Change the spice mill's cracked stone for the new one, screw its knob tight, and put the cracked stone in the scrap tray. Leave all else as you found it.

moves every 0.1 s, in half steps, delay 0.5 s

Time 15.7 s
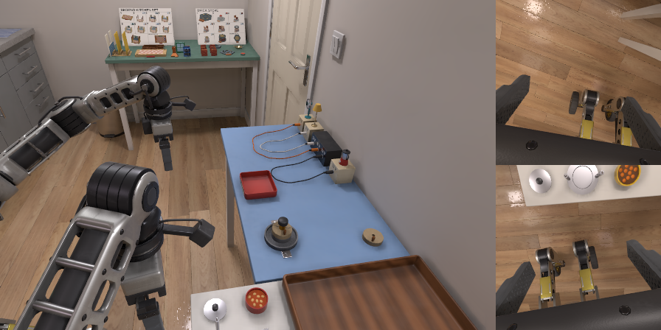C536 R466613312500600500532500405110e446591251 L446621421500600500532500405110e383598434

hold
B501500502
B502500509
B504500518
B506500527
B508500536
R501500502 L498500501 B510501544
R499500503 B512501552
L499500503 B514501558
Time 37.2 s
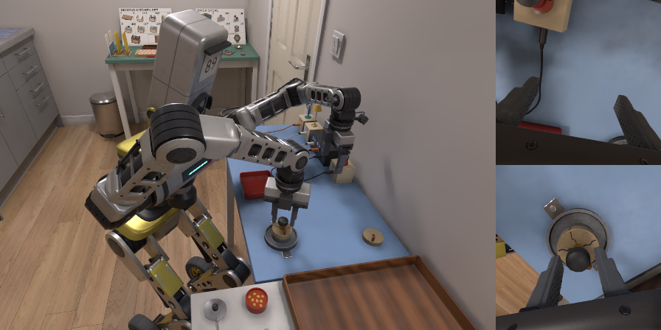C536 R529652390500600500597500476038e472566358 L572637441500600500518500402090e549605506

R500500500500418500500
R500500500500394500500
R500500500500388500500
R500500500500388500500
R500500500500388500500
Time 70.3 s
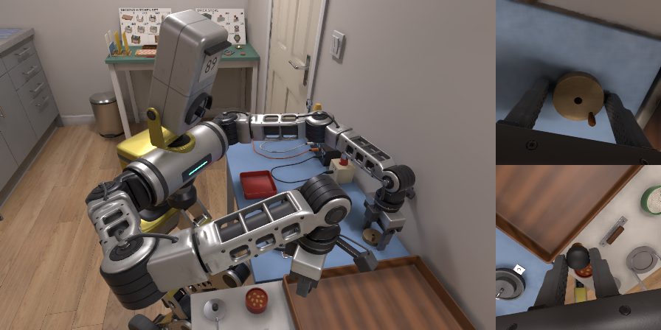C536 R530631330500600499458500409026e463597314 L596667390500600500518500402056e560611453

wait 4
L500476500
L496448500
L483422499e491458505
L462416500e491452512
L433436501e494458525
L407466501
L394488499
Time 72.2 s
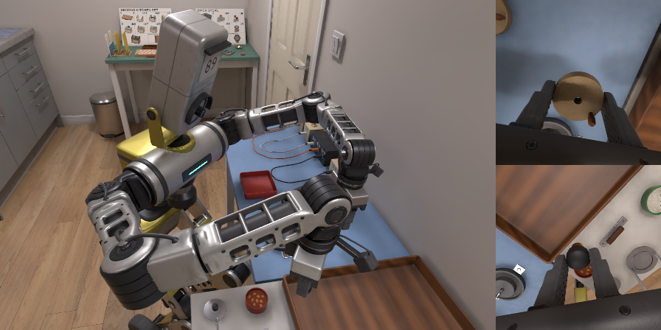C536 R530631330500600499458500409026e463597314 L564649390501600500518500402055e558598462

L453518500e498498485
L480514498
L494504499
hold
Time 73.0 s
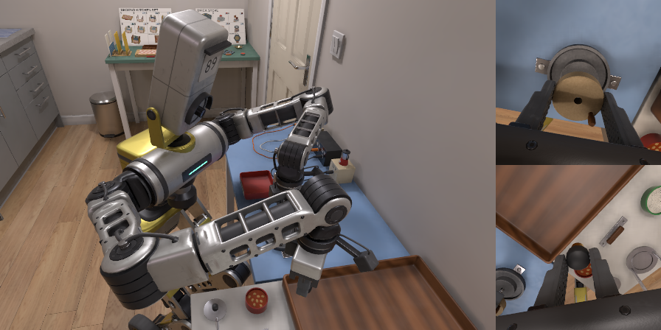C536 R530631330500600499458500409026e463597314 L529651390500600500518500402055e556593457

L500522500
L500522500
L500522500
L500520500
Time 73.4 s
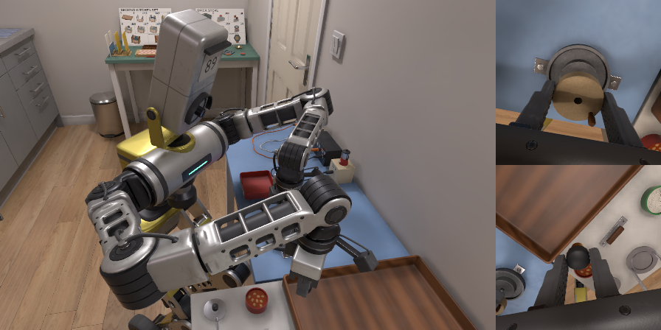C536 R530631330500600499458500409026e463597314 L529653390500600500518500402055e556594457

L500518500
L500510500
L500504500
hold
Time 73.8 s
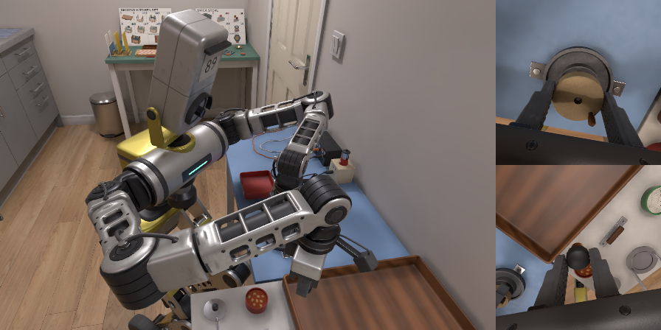C536 R530631330500600499458500409026e463597314 L529658390500600500518500402055e557596456

hold
L500500500500500500515
hold
hold
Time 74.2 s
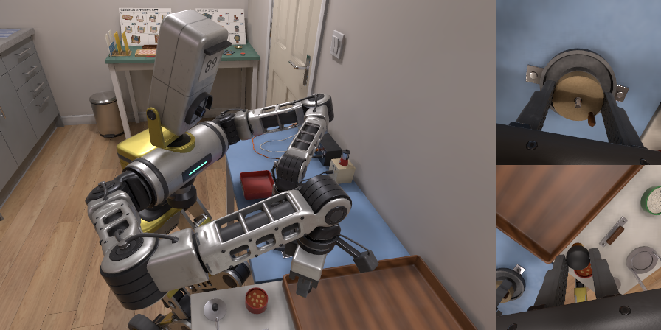C536 R530631330500600499458500409026e463597314 L529661390500600500518500402055e558598456

hold
L500486500
L500464500
R500502512500496500500 L510444508500502500500
R499504533500490500500 L528434523500508500505
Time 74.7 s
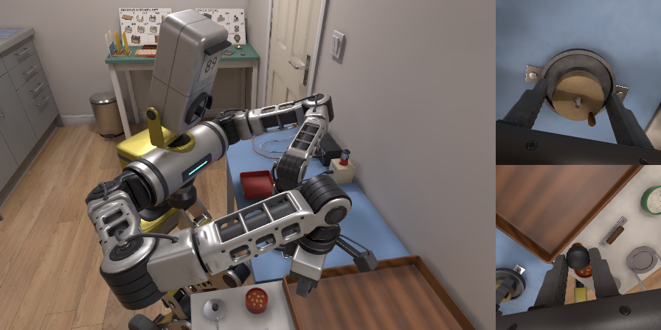C536 R530631330500600499458500409026e463597314 L529661390500600500518500402070e558598456

R499510559500480500500 L549446542500514500500e499488559
R499514583500472500500 L567478560500520500500e504508575
R499516597501468502500 L578502570501524502504e507526587
R497516603501466502500 L583508574501524502500e503532585
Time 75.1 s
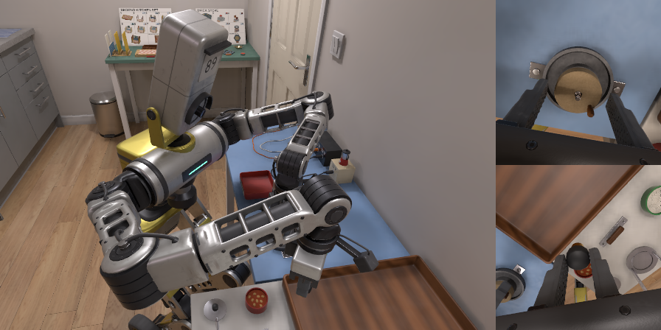C536 R530631330500600499459500409026e463597314 L529656390500600500518500402070e557596456

R497518603500464500500 L584508573500524500503e497530579
R497518603502464499500 L583508571502524499500
R497518603503466501500 L582508572502524499503
R496518601501466502500 L583508571499522498500
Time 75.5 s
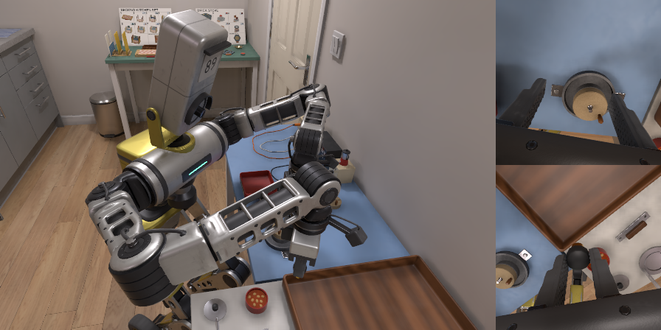C536 R530634344500600499474499403026e465597315 L541647400500600500506500400079e557595468

R497520598500466500500 L570510560499520498500
R498524593500468500500 L547512542502514499500
R499532571502476499500 L525510522502508499500
R498538539502488499500 L510506508
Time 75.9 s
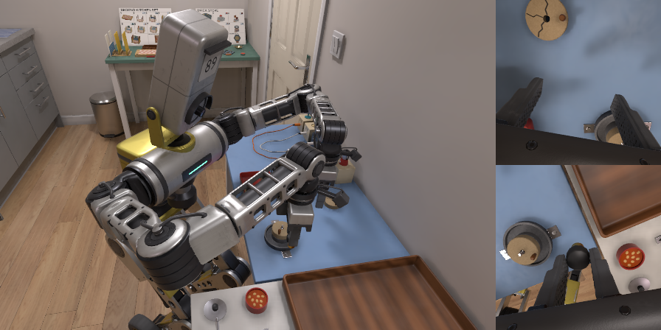C536 R530638366500600500500500400026e473597321 L559649416499600500488500401085e557602486

R498530513 L503502501500500500504
R501514502
L500500500500500500497
hold
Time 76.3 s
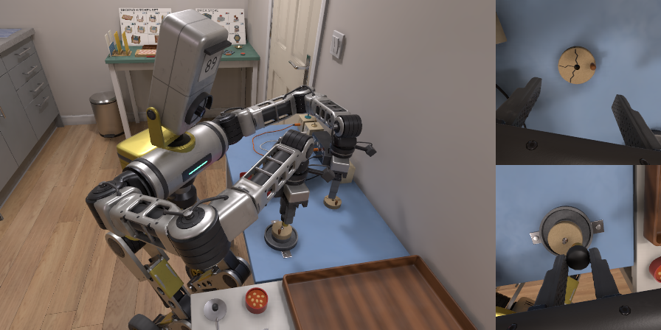C536 R529643387500600499524499403026e483598331 L572651427499600500476500403085e555607496

hold
hold
hold
R497500499
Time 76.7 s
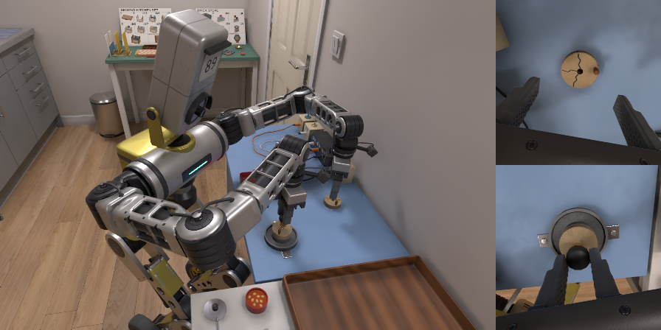C536 R529648390500600500527500404026e485601333 L573652428499600500475500403088e554608497

R494502499e497494499
R497506499e497496499
R499510498499500503500
R500512500
R498512501
hold
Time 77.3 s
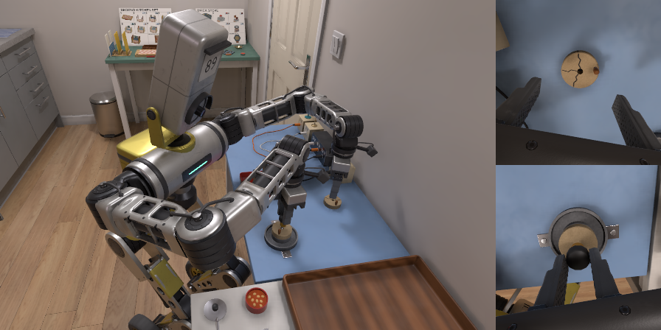C536 R529648390500600500527500404026e485601333 L573652428499600500475500403086e554608497

R499504498
hold
hold
R499504498500544500500
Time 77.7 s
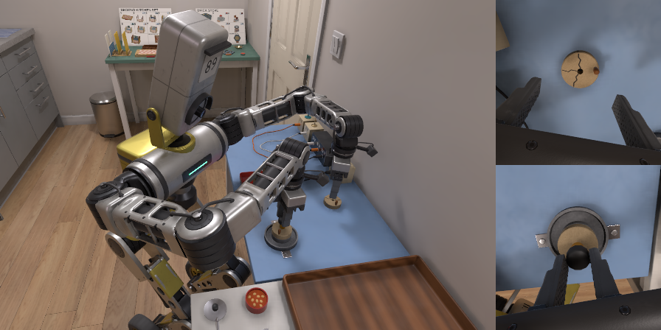C536 R529650390499600500527500404027e485601333 L573652428499600500475500403086e554608497

R497504499500590500500
R497506499498608501500
R499506498498608501500e496480505
R500506500498610501500
R499506498498610501500
R499506498498610501500e493476507
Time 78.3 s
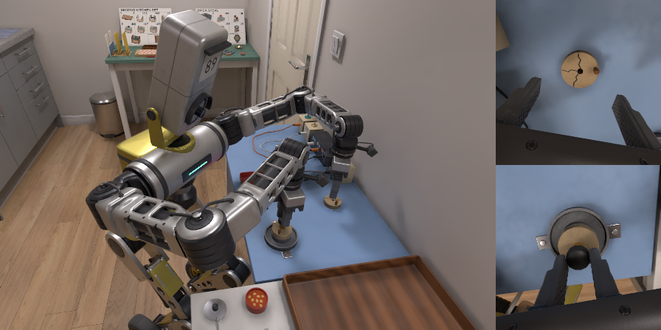C536 R529650390500600500515500401026e485601333 L573652428500600500475500403086e554608497

R499506498498610501500
R499506498498610501500
R499506498498610501500
R499506498498610501500
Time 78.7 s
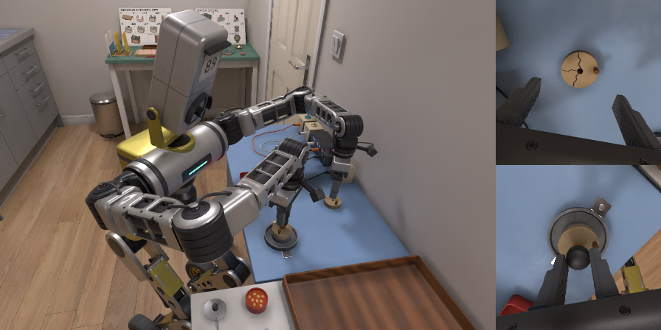C536 R529650390500600500440500420026e484597334 L573652428500600500475500403086e554608497

R499506498499610503500e493472511
R499506498501610502500
R499506498498610501500
R499506498498610501500
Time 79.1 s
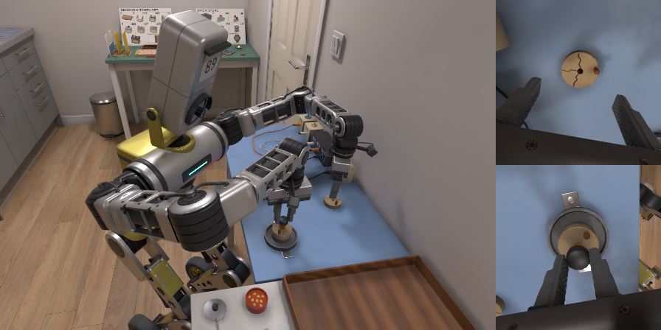C536 R529650390500600500401500488026e482592335 L573652428499600500475500403086e554608497

R499506498498610501500e490470518
R499506498498610501500
R499506498500610500500
R499506498500610500500
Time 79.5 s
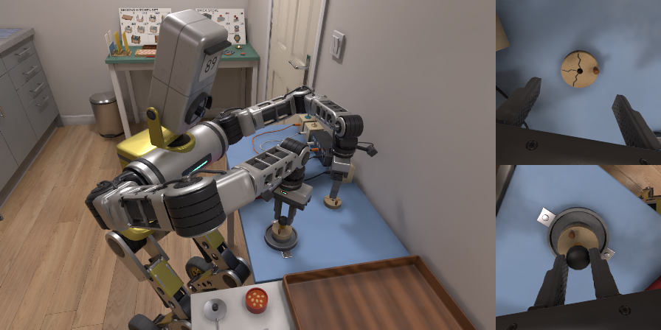C536 R529650390500600500423500564026e481586337 L573652428500600500475500403086e554608497

R499506498499610503500e487468529
R499506498499610503500
R497506499498610501500
R497506499498610501500
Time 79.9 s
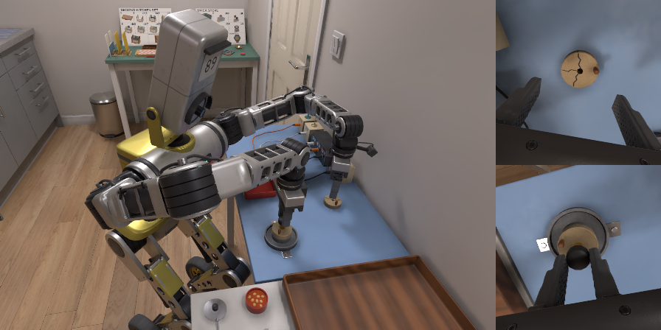C536 R529650390500600500493500600026e479580341 L573652428500600500475500403086e554608497

R497506499498610501500
R497506499498610501500
R497506499498602501500
R499506498498566501500
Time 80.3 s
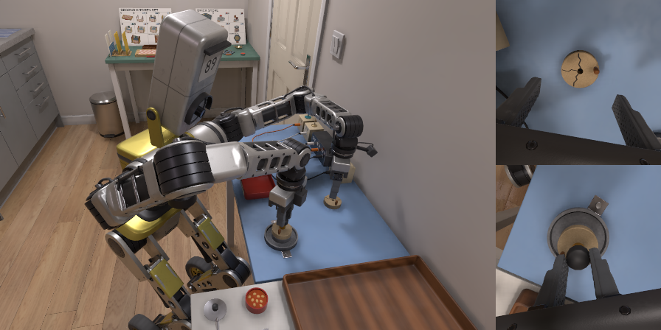C536 R529650390500600500567500574026e476574346 L573652428499600500475500403086e554608497

hold
hold
hold
R500500500500500500500
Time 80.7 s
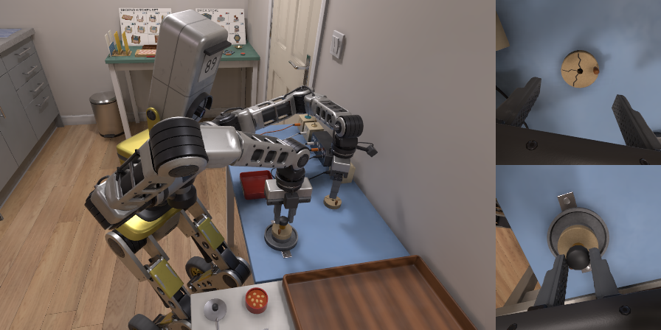C536 R529650390500600500600500493026e472567355 L573652428500600500475500403086e554608497

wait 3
R500500500500500500514
R500500500500500500511
hold
hold
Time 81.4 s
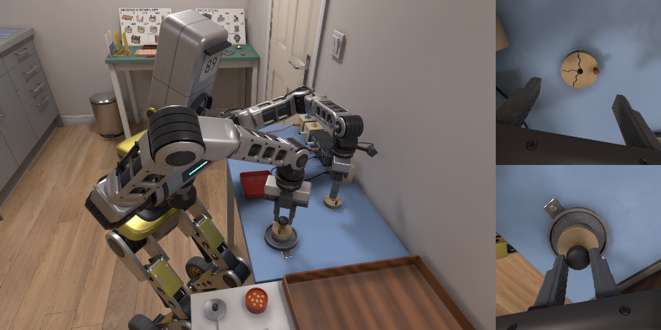C536 R529650390500600500597500474026e472566356 L573652428499600500475500403086e554608497

R500502500500484500500
R500504500501442502500
R499504498501404502500
R499504498500390500500
R498502501500388500500
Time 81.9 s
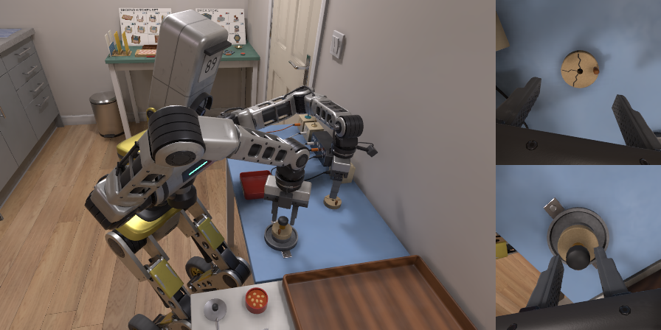C536 R529650390500600500597500474037e472566356 L573652428499600500475500403086e554608497

R501500502500388500500
R502500499502388499500
R500500500500388500500
R500500500500388500500e511526479
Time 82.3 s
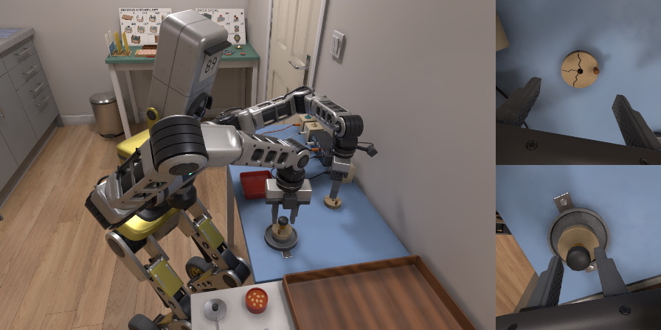C536 R529651389499600500599501513037e474569352 L573652428499600500475500403086e554608497

R501502502500388500500
R500502500502388499500
R500500500502388499500
R500500500500388500500
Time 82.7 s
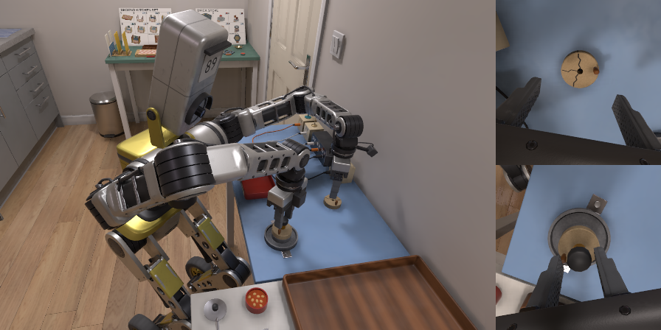C536 R529651390500600500557500582037e477576344 L573652428499600500475500403086e554608497

R500500500500388500500
R500500500500388500500e508524490
R500500500500388500500
R498502501500388500500
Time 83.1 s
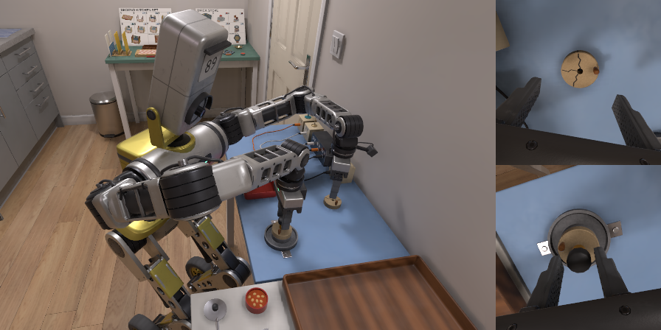C536 R529651390500600500477500597037e479582339 L573652428500600500475500403086e554608497

R500502500500388500500
R500500500500388500500
R501500502501388502500e507520496
R500500500501388502500
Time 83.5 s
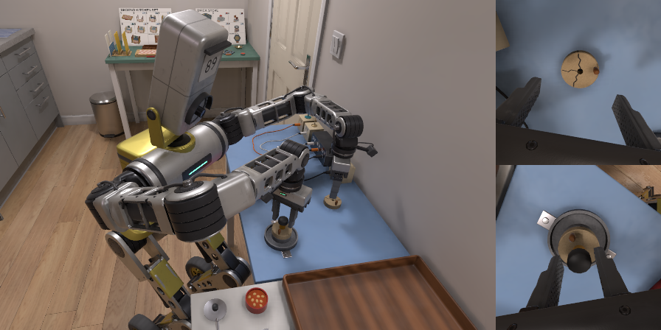C536 R529651390500600500412500548037e481589336 L573652428499600500475500403086e554608497

R500500500500388500500
R500502500500388500500
R500502500500388500500
R500500500500404500500
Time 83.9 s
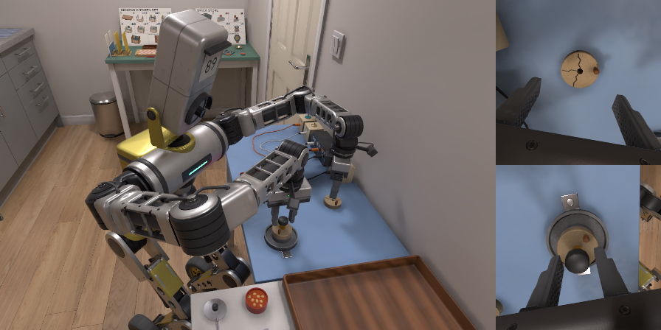C536 R529651390500600500405500467037e483595334 L573652428499600500475500403086e554608497

R500500500500446500500
hold
hold
R501500502500502500484
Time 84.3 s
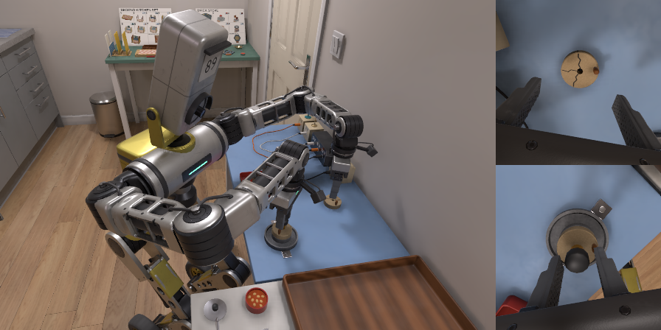C536 R529651390500600500461500408037e484600333 L573652428500600500475500403086e554608497

hold
R499500498500500500500
Re497492499
R500500500500518500494
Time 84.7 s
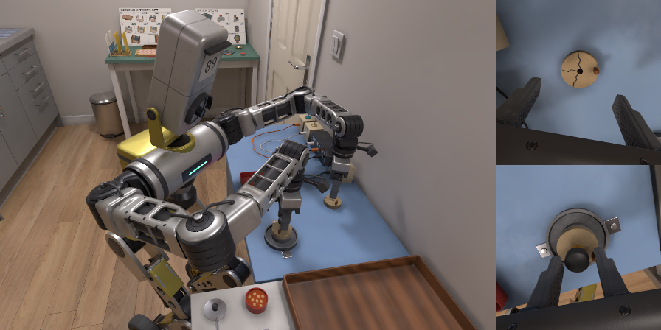C536 R529651390500600500504500400037e485602333 L573652428499600500475500403086e554608497

R500500500500560500500
R500500500500596500500
R499500498500610500500
R499500498500612500500
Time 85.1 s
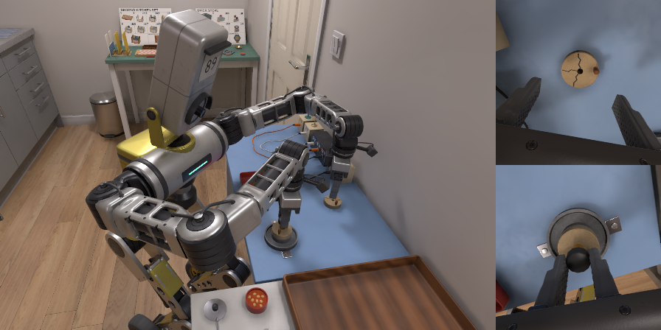C536 R529651390500600500504500400026e485602333 L573652428499600500475500403086e554608497

R499500498498612501500e493474507
R499500498498612501500
R499500498498614501500
R499500498498614501500
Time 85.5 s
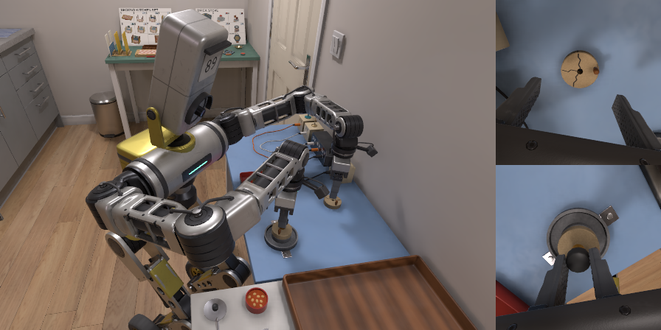C536 R529651390500600500465500406026e485600333 L573652428500600500475500403086e554608497

R499500498498612501500e492470510
R499500498498612501500
R499500498498612501500
R499500498498612501500
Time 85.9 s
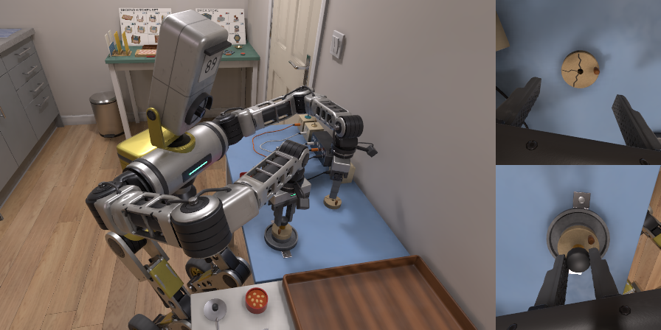C536 R529651390500600500407500463026e483595334 L573652428499600500475500403086e554608497

R499500498498612501500e489468516
R497500499499612503500
R497500499499612503500
R497500499498612501500
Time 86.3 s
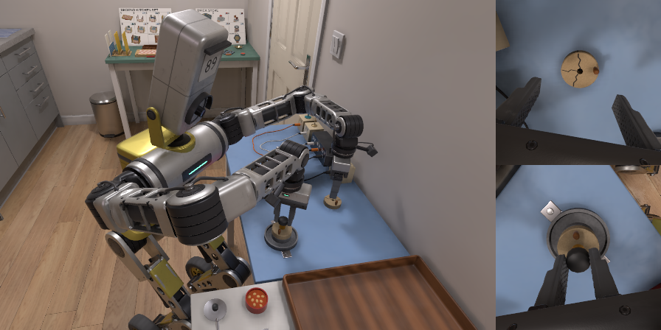C536 R529651390500600500410500544026e482589336 L573652428500600500475500403086e554607497

R497500499498612501500e488466526
R497500499499612503500
R497500499498614501500
R497500499498614501500
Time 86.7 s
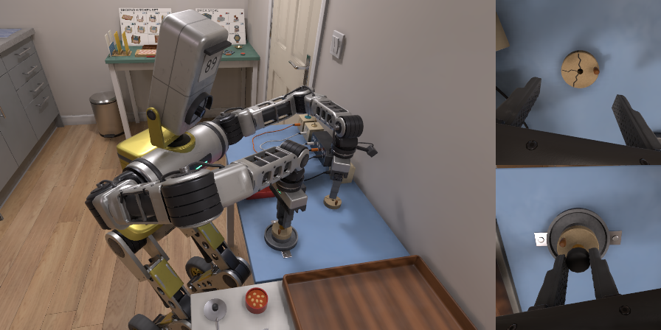C536 R529651390500600500473500596026e479583339 L573652428499600500475500403086e554608497

R497500499500612500500
R498500501498612501500
R498500501499612503500e488468545
R498500501500594500500
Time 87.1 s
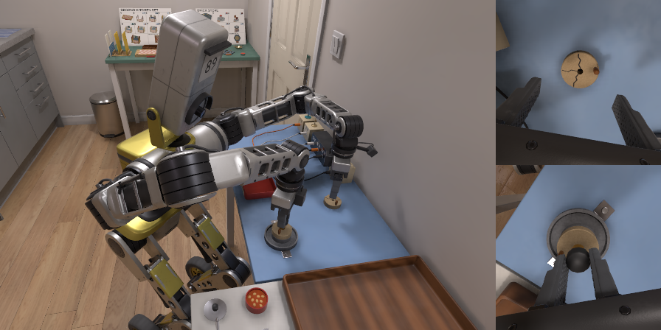C536 R529651390500600500553500585026e477577344 L573652428499600500475500403086e554608497

R498500501500552500500
hold
hold
R500500500498500501514
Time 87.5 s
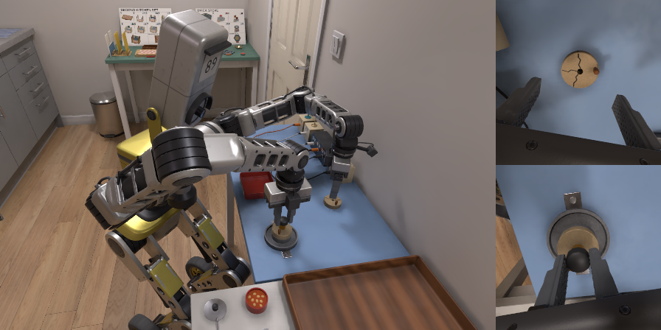C536 R529651390500600500599500517026e474570350 L573652428499600500475500403086e554608497

R500500500500500500512
R500500500500498500500
hold
R500500500500496500500
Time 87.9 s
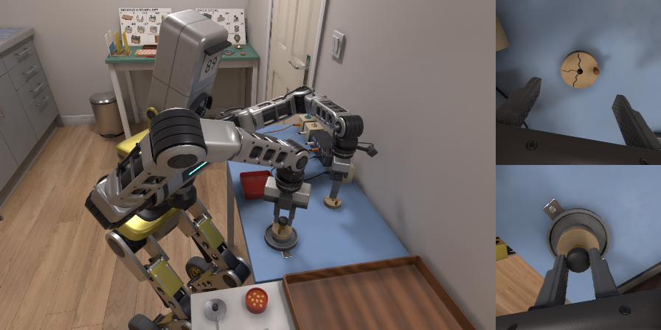C536 R529652390500600500596500473026e473567356 L573652428499600500475500403086e554608497

R500500500500462500500
R500500500501418502500
R500500500501394502500
R500500500500388500500
